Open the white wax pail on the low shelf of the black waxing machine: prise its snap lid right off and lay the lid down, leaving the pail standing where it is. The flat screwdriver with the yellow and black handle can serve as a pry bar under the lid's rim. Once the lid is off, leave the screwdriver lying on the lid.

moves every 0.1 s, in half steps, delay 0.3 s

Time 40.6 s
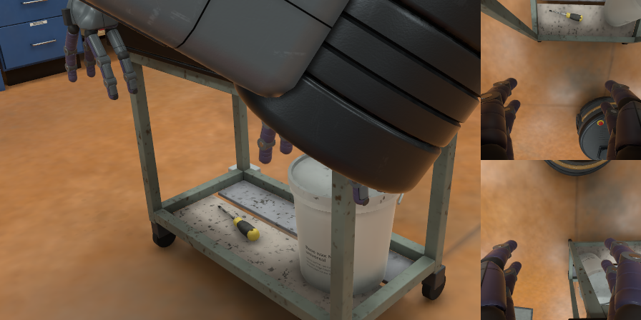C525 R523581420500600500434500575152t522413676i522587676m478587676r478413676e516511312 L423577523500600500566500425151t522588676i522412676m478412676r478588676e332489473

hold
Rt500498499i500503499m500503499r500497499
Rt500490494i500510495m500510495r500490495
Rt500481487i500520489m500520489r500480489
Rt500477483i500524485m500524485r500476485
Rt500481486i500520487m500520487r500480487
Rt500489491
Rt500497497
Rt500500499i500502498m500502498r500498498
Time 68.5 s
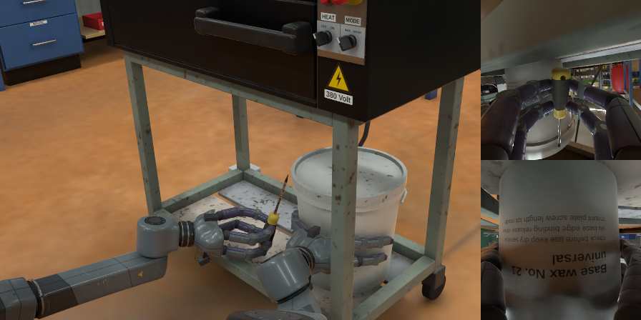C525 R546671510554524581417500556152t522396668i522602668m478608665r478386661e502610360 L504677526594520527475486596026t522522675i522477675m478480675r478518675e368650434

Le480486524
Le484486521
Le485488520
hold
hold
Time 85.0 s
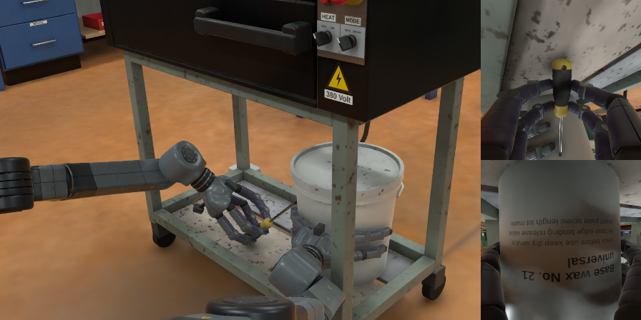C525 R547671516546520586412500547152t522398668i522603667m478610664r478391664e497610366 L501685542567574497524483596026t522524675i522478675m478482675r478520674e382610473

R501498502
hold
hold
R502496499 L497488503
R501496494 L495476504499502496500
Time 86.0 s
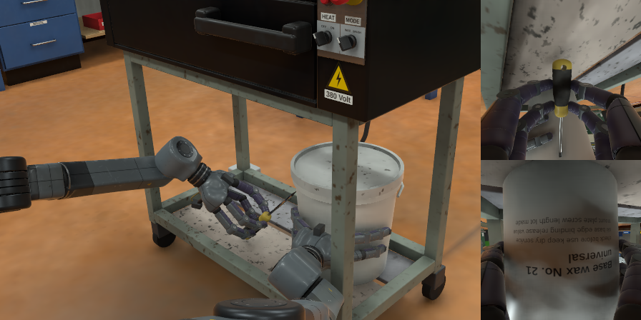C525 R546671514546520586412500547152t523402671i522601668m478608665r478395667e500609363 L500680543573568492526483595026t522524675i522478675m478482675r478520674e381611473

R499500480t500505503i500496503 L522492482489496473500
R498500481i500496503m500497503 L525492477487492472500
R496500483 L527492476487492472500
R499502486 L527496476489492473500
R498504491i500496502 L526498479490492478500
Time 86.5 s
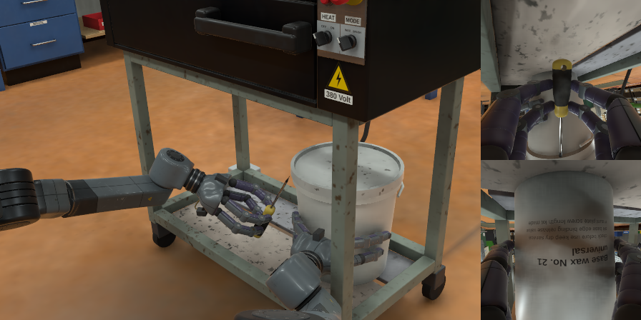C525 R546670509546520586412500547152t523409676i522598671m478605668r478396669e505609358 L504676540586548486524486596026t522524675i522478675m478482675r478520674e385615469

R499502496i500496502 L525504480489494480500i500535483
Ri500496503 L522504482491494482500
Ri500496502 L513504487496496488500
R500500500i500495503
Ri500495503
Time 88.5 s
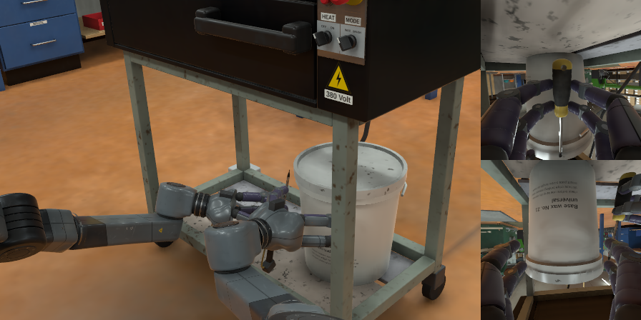C525 R530644496567523570428500569149t523419676i522588676m478592674r478425676e514603350 L513675533597523488514493599026t522524675i522478675m478482675r478520674e388625461

R492438491500508500500t500502500r500505500 L494498512504484502500
R502450496500508500500r500505500e503480507 L497498513504486502500
R514460502500508500500t500496500r500505500 L500500513501490502500
R530470509498508501500r500505500 L504498512
R543478514500508503500r500506500 L506500511502498499500
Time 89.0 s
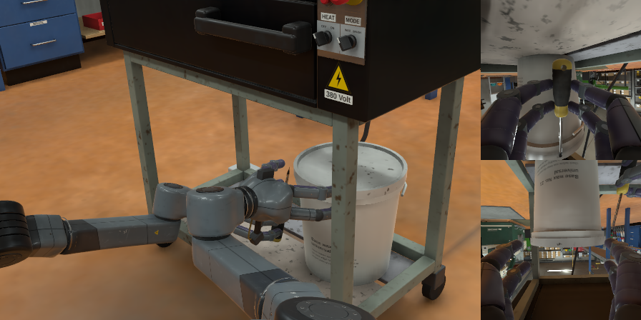C525 R528628493572524565433500574145t522423676i522588676m478592674r478433676e515598350 L512675537597526501501491600026t522524675i522478675m478482675r478520674e380629460

R551482518501508502500r500506500 L507500512504498499500
R553486519500508500500r500506500 L508498514
R553486519498506501500r500506500 L508498514
R553488519498506501500r500506500e494482521 L509500511503500500500
R555490517500506500500r500505500 L503500507
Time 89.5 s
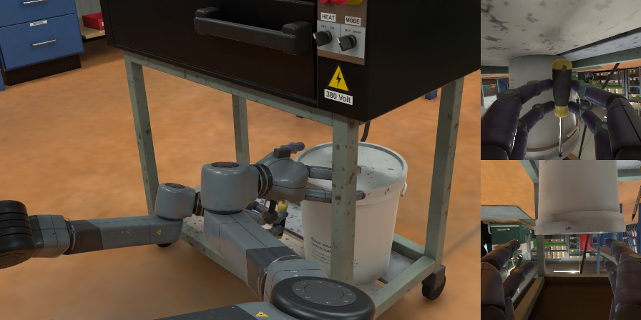C525 R539622496577525559439500579150t523418676i522588676m478592674r478440676e515596353 L513675540597526504498489599026t522524675i522478675m478482675r478520674e383628460

R554494516498506501500r500505500
R557496513500506503500r500505500
R556496512500504503500r500505500
R554500510497502503500r500505500
R552500510497502503500r500505500
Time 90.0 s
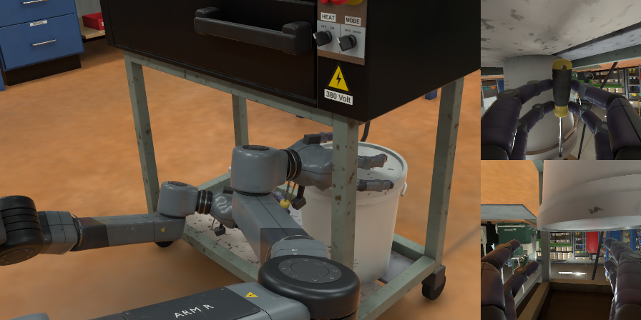C525 R554620501580526554444500583150t523419676i522588676m478592674r478448676e512593359 L515675542597526505498488599026t522524675i522478675m478482675r478520674e387626460

R543504512500502503500r500505500
R537508511500502503500r500505500
R529512510r500505500
R520512509498500501500r500505500
R509508505498500501500r500505500
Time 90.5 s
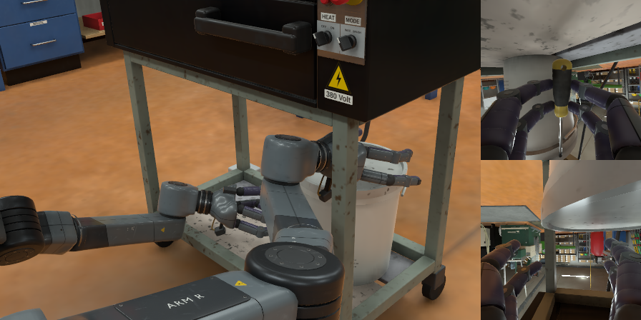C525 R570621505581529551447500585150t523419676i522588676m478592674r478455676e508592364 L515675542597526505498488599026t522524675i522478675m478482675r478520674e387626460

Rr500505500
Rr500505500
Rr500505500 Li500536482r500468485
Rr500505500
Rr500505500
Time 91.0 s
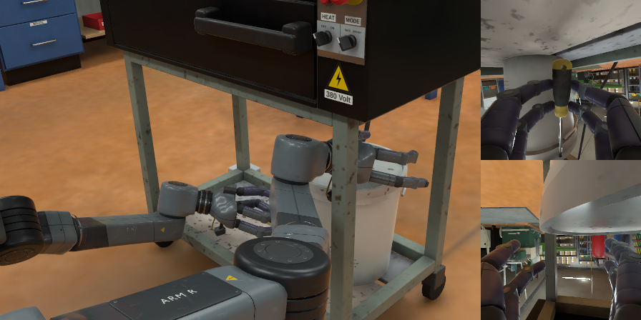C525 R572623506581530551447500585150t523419676i522588676m478592674r478462676e506592366 L515675542597526505498488599026t522524675i522478675m478482675r478520674e387626460

Rr500505500
Rr500505500
Rr500505500
Rr500505500
Rr500505500
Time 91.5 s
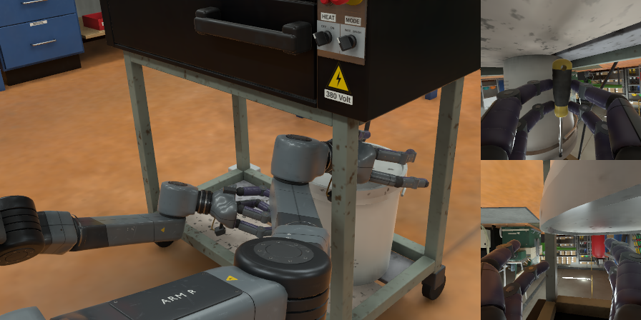C525 R572623506581530551447500585150t523419676i522588676m478592674r478469676e506592366 L515675542597526505498488599026t522524675i522478675m478482675r478520674e387626460

Rr500505500
Rr500505500
Rr500505500
Rr500505500
Rr500505500
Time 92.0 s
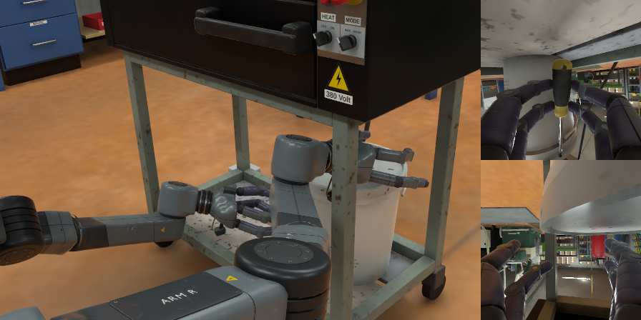C525 R572623506581530551447500585150t523419676i522588676m478592674r478476676e506592366 L515675542597526505498488599026t522524675i522478675m478482675r478520674e387626460

Rr500505500
Rr500505500
Rr500505500
Rr500505500
Rr500505500
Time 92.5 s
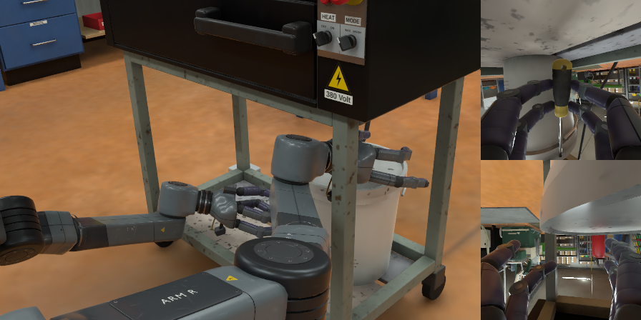C525 R572623506581530551447500585150t523419676i522588676m478592674r478483676e506592366 L515675542597526505498488599026t522524675i522478675m478482675r478520674e387626460

Rr500505500
Rr500505500
Rr500505500
Rt500510501i500499499m500494502r500499500
Rt500525505i500489503m500490503r500498500
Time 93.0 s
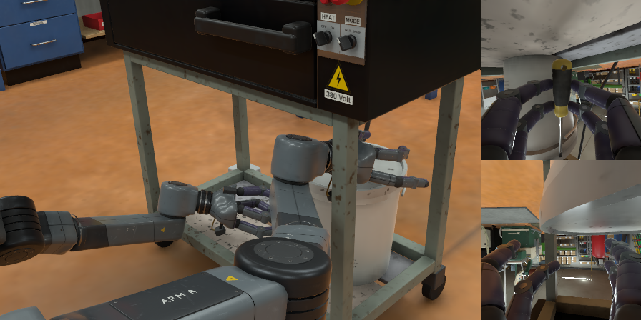C525 R572623506581530551447500585150t523419676i522588676m478592674r478491676e506592366 L515675542597526505498488599026t522524675i522478675m478482675r478520674e387626460

Rt500525504i500485504m500485505r500498500
Rt500524502i500485504m500485504
Rt500525500i500484503m500484504
Rt500524499i500484503m500484503
Rt500521499i500484502m500484503
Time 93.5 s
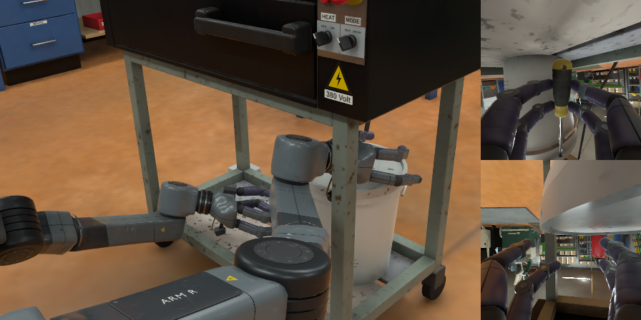C525 R572623506581530551447500585110t522445680i522574679m478578678r478490676e506592366 L515675542597526505498488599026t522524675i522478675m478482675r478520674e387626460

Rt500520498i500484501m500484502
Rt500518498i500484501m500484501
Rt500517497i500484500m500484500
Ri500484499m500484500
Ri500484499m500484499 Li500536481m500534483
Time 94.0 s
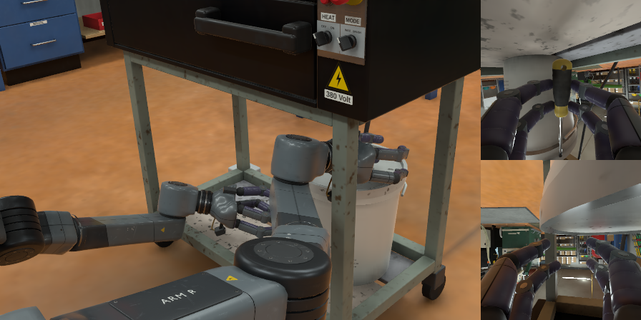C525 R572623506581530551447500585053t522480678i522551682m478555682r478490676e506592366 L515675542597526505498488599026t522524675i522478675m478482675r478520674e387626460

Ri500485498m500485498
Ri500499498m500501498
Ri500485497m500485497
Ri500485496m500485497
Ri500486497m500486497
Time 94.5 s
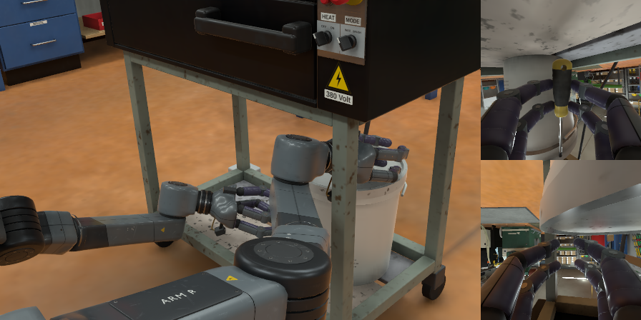C525 R572623506581530551447500585021t522490676i522530680m478534680r478490676e506592366 L515675542597526505498488599026t522524675i522479675m478482675r478520674e387626460

Ri500487497m500487497
Ri500490497m500488497
hold
Rm500492498
Rm500495499
